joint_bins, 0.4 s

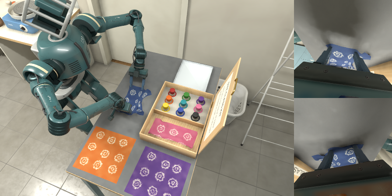R joints 98 38 -118 112 -84 49 -27, 393 -78 16, -3 33 -94, -100 -10 0, 62. L joints 74 57 -93 119 -92 53 -28, 384 117 16, 3 -50 -87, 100 7 0, 67. Torso joints 351. Base. Camera 845 -687 1091, -27 55 -79, 92 39 -5

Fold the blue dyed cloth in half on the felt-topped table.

128 128 128 128 128 128 128 144 128 131 128 128 130 128 124 157 128 128 128 128
